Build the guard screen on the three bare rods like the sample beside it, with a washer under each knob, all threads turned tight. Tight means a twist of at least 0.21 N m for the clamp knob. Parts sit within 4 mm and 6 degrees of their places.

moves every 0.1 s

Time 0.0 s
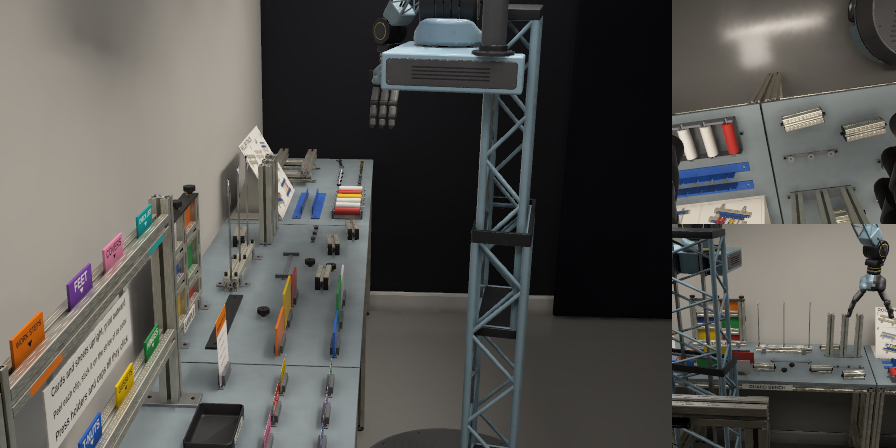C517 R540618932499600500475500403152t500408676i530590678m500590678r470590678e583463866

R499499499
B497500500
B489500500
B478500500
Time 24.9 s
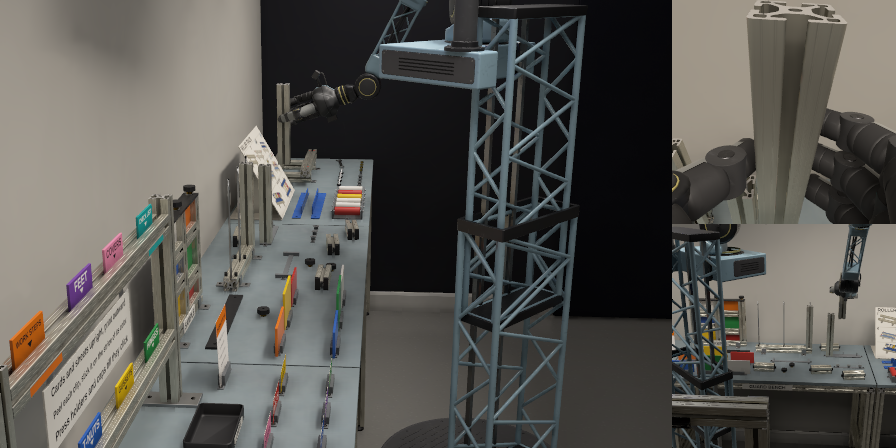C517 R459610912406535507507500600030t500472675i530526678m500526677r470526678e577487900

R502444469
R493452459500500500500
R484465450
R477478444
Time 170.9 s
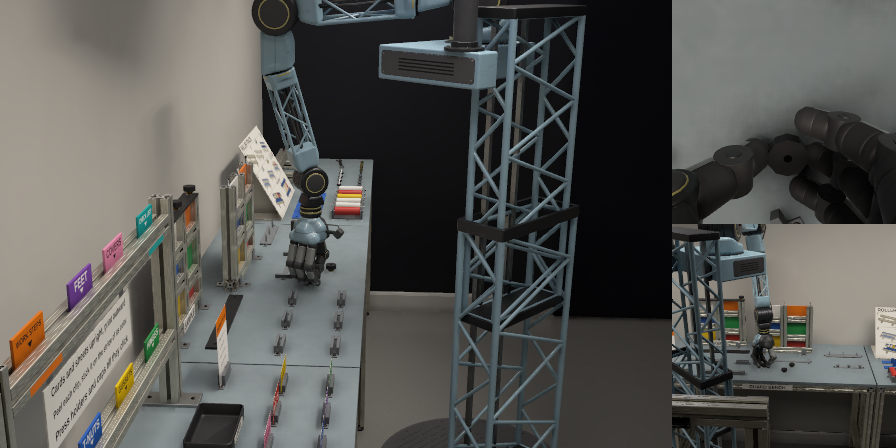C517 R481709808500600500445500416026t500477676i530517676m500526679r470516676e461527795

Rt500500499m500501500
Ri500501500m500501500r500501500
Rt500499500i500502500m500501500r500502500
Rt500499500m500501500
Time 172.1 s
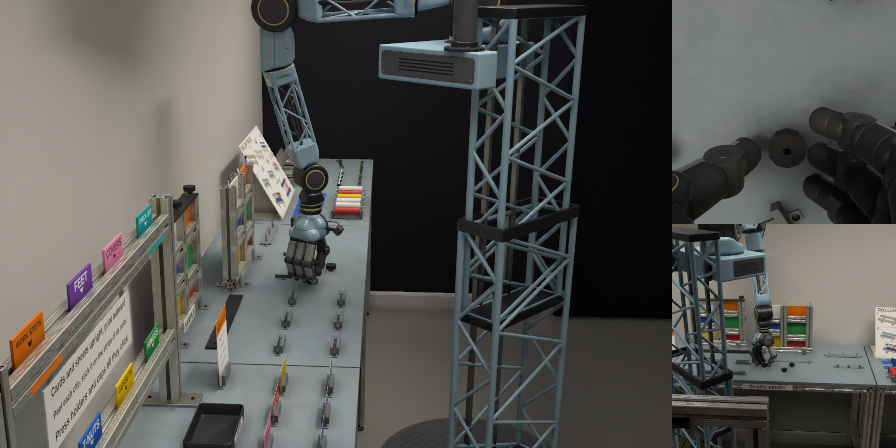C517 R481706808500600500445500416036t500470676i530528678m500529678r470528678e461525795

R501477500
R500479500
R500485500
R500492500
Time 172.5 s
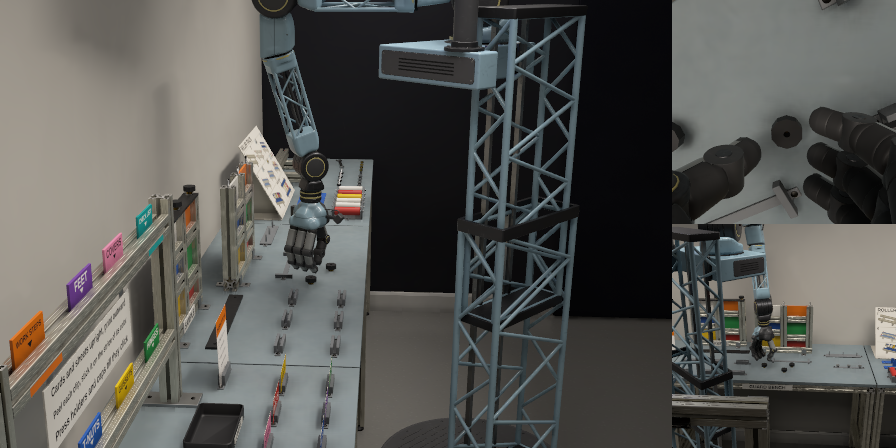C517 R481698808500600500445500416036t500470676i530528678m500529678r470528678e461516795

hold
hold
hold
Rt500497501i500506502m500503501r500505501
Rt500482505i500524505m500518504r500522503
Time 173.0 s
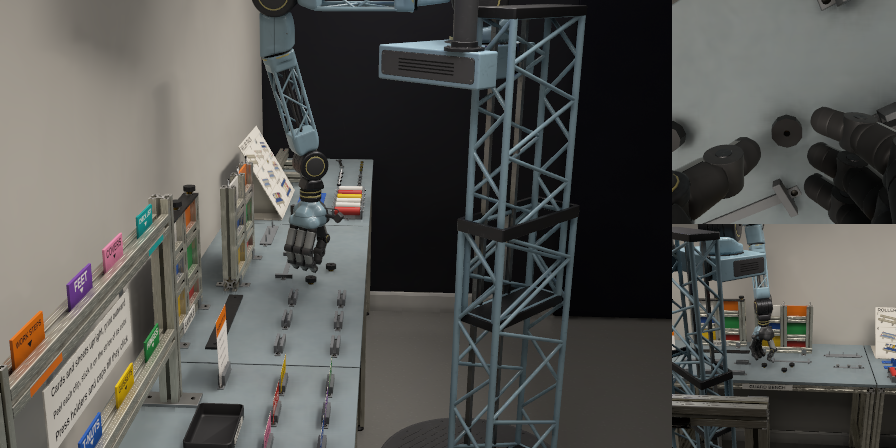C517 R481698808500600500445500416039t500468677i530531679m500530679r470531679e461516795

Rt500459506i500554501m500540505r500555502
Rt500445500i500580484m500552500r500580485
Rt500457496i500570476m500543495r500564481
Ri500542478r500533484
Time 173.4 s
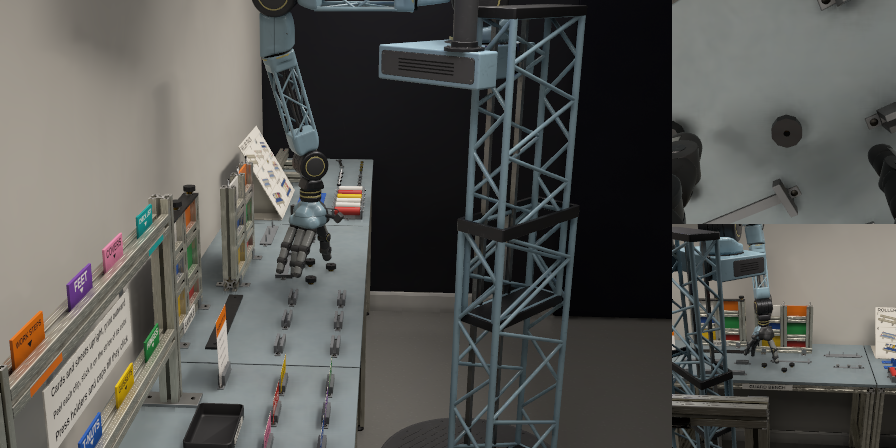C517 R481698808500600500445500416144t500417680i530615665m500584680r470610668e461516795

Rt500485495r500516489
Rt500492497i500506495r500512490
Rt500496498
R497500496500499501500t500503499m500497500
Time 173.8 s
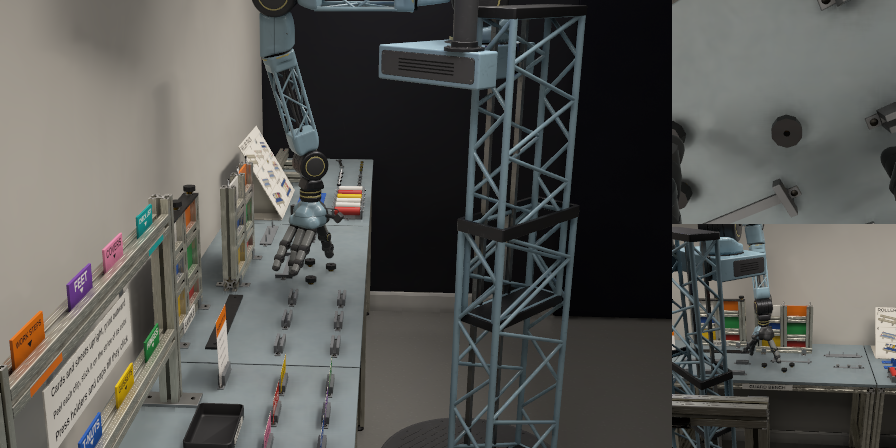C517 R481698808500600500445500416152t500408676i530622659m500590678r470623658e461516795

R491500489500498501500t500506499m500493500
R481501477500495502500t500509500m500490500
R470501465501492503500t500510500m500490500
R463501457501490504500t500510500m500490500
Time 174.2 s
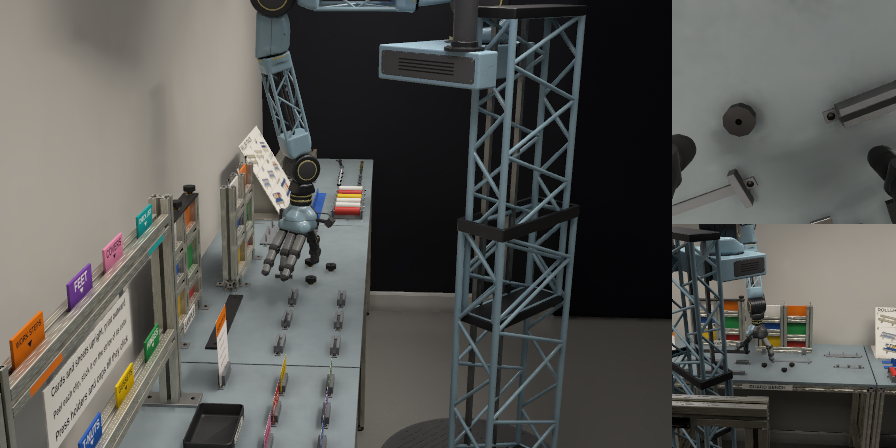C517 R471698797497600500453499412135t500419677i530623658m500577679r470624657e460516785

R459501454501490504500t500508499m500490499
R459502454501490504500t500507499m500490499
R458502453501489505500t500506500m500490500
R458502452501489505500t500507500m500490500
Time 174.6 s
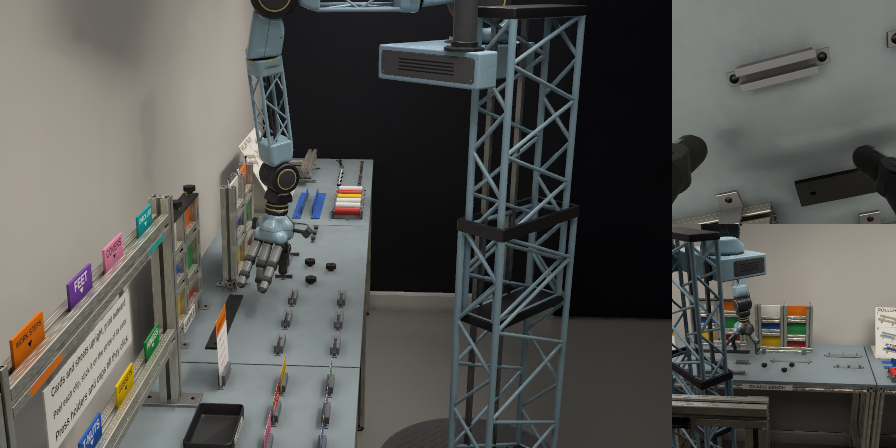C517 R453699777490600501467498406114t500427676i530623658m500565678r470624657e460516765

R459501452501489504500t500508500m500489500
R459501453501489504500t500509500m500488500
R458501453502490505500t500509500m500495500
R459502454502490505500t500509500m500495500
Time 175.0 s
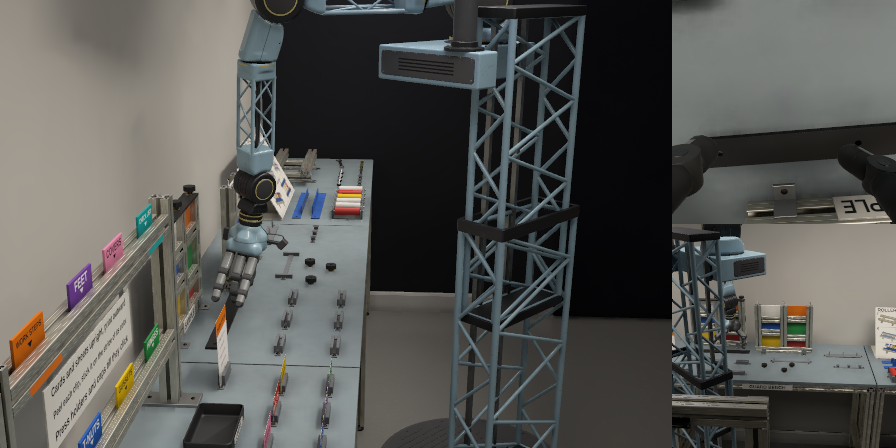C517 R436700756485599501483499402094t500436676i530623658m500554678r470624657e463517749

R461501454502490505500t500509500m500496500
R467501462501491504500t500509500
R476500473501494503500t500498500m500498500
R486500485501497502500t500505500i500499500m500486499r500498502
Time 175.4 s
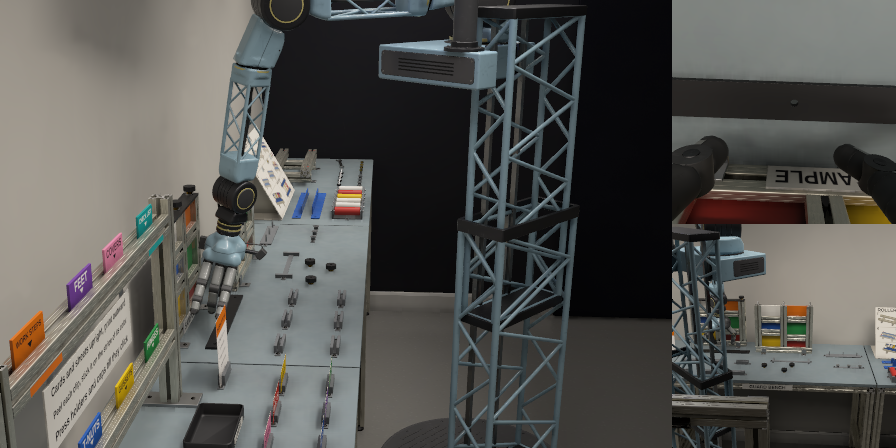C517 R423701742480598501494500400084t500442676i530623658m500550678r470624657e466521740

Rt500498499i500501499m500499500r500501500
Rt500503499i500502498
Rt500504500
Rt500505500i500505496
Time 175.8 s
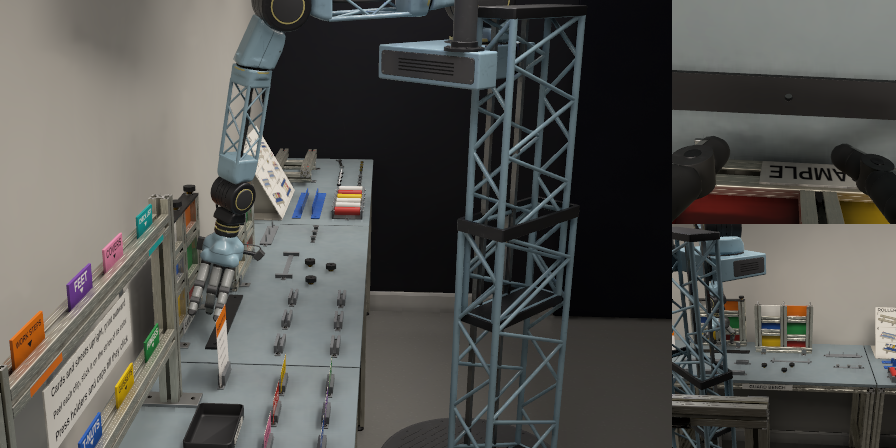C517 R422701741479598502494500400080t500445676i530621660m500549678r470625656e467521738

R500504500
R500512499500499500500i500503497
R500517500
R500517500
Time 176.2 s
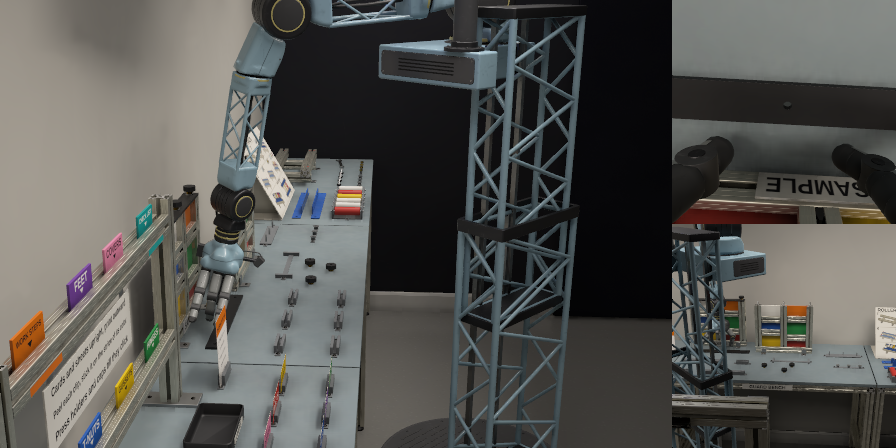C517 R422706741480598501495500400078t500448676i530625657m500549678r470625656e467526738

R502513500
R505509499
R509506499
R513503499
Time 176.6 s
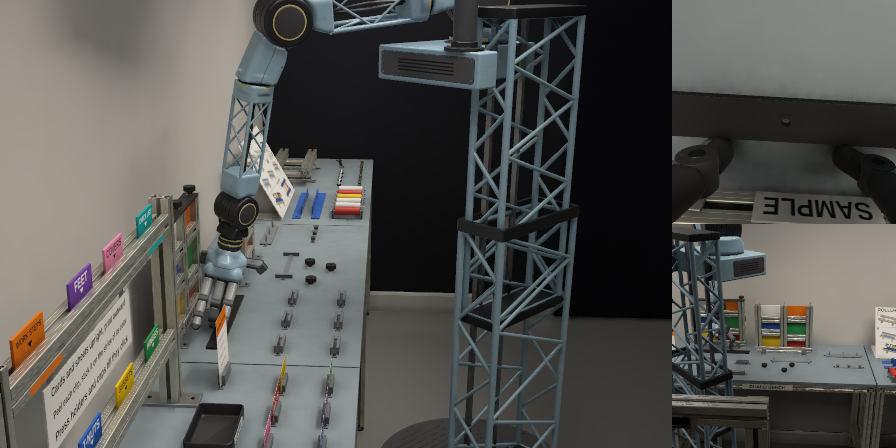C517 R425709740479598501495500400078t500448676i530625657m500549678r470625656e467530737

R515500499
R516500500
R515500500
R515500500500500500500
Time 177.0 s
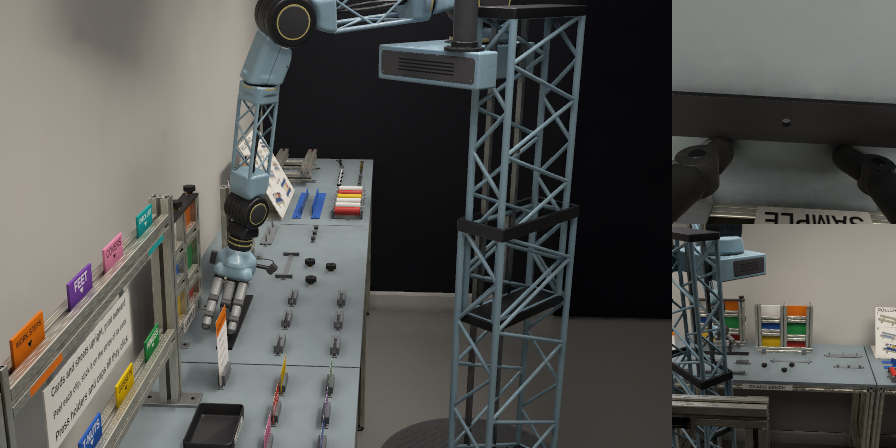C517 R431709740479598501495500400078t500448676i530625656m500549678r470625656e469529732

R515500499
R515500499m500501500
R514500499
R514501500
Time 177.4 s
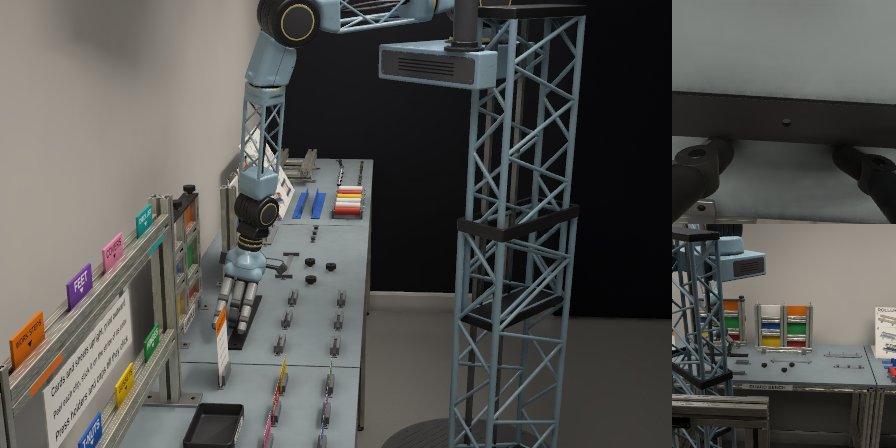C517 R437709740479598501495500400078t500448676i530625656m500550678r470625656e471528728

R511501500m500501501
hold
hold
hold
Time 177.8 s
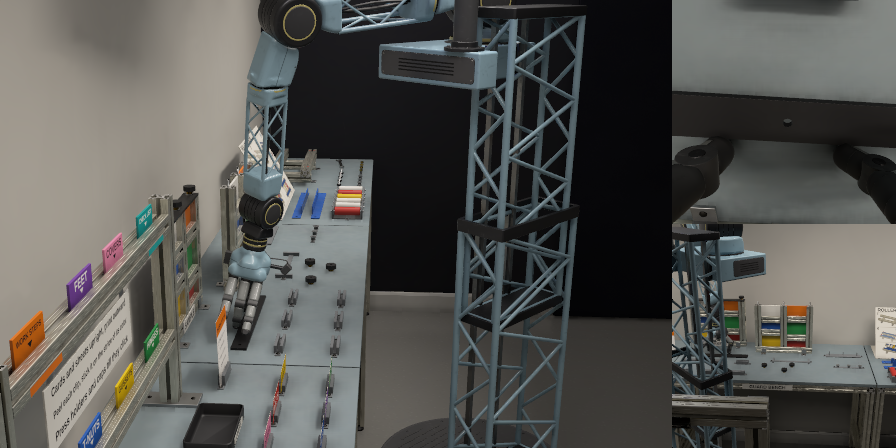C517 R439709740479598501495500400079t500448676i530625656m500550678r470625656e472528726

R500492500
R499483500500502500500t500502500m500499500
R500481499498510499500t500505497m500495497
R503485500496518498500t500509492m500491492
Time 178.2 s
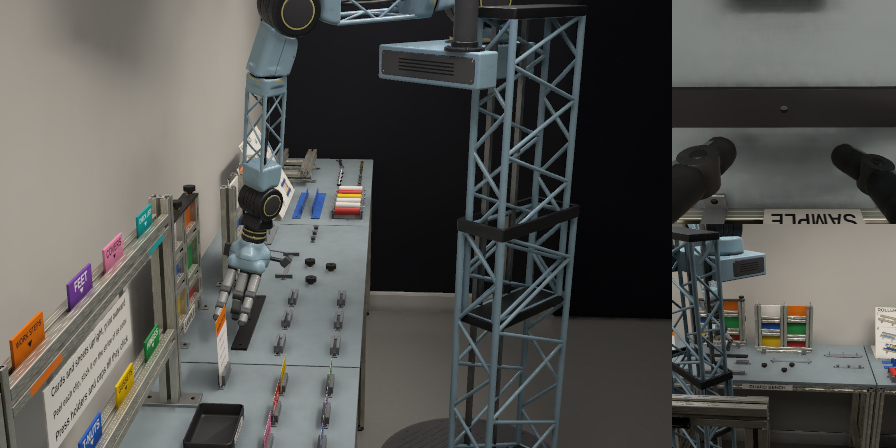C517 R439703740480598501485498401072t500451674i530625656m500547677r470625656e471523727

R505492500495525497500t500511487m500489487
R506497499495528497500t500511485m500490485
R508500500495529497500t500503493m500496492
R508500499495529497500t500500498m500497495
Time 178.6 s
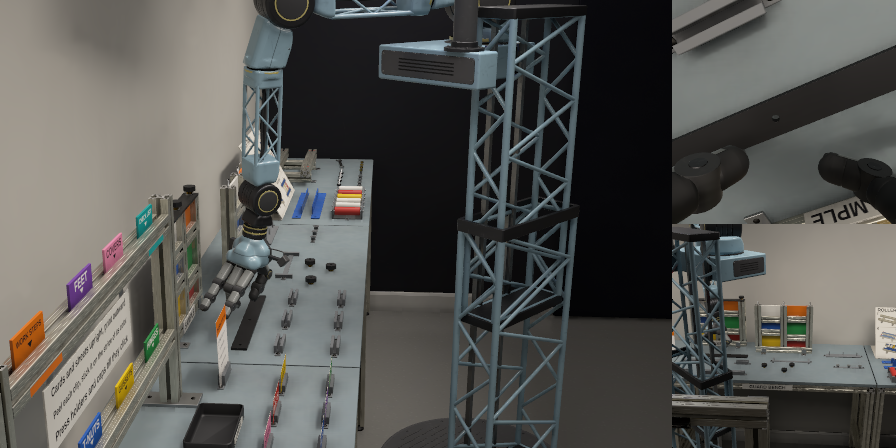C517 R442702739484599501446492416050t500462661i530625656m500535662r470625656e468519733

R507500500495529497500
R507500499495529497500t500500499m500499498
R507500500496529496500t500501497
R507500499496529496500t500502501i500498501m500494497r500499501
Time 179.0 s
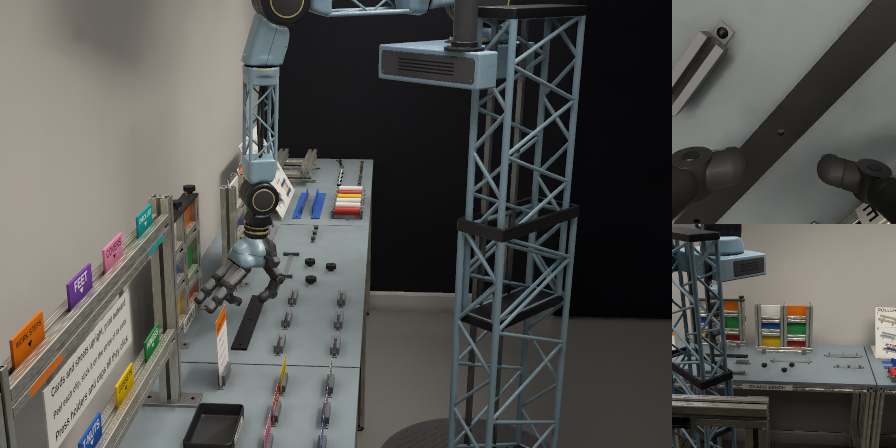C517 R445702739490599500415491448048t500463659i530625657m500534660r470625656e466519739

R506500499497529497500t500501499i500500501m500500499r500499500
R505500500497529497500t500501499m500501501
R503500499497528497500
R501501500498526497500
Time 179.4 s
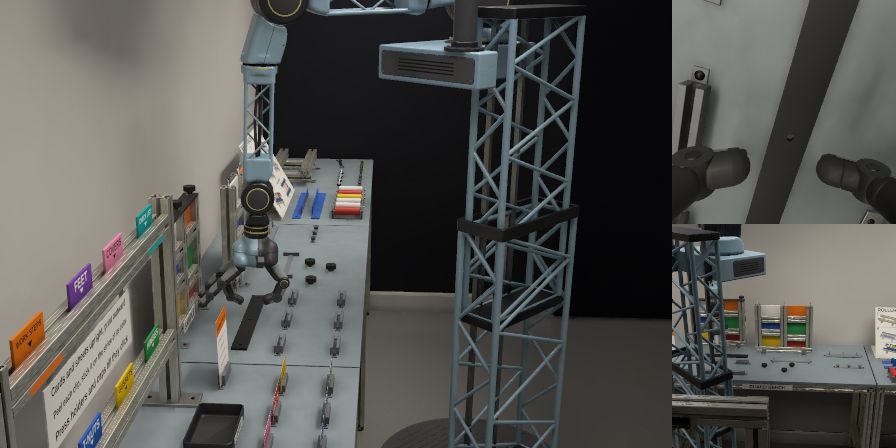C517 R447702739494600500401494488046t500464658i530625657m500534660r470624657e465519743

R499502501499520497500r500501500
R497502501499513498500
R497501501499506500500
R499501501500502500500
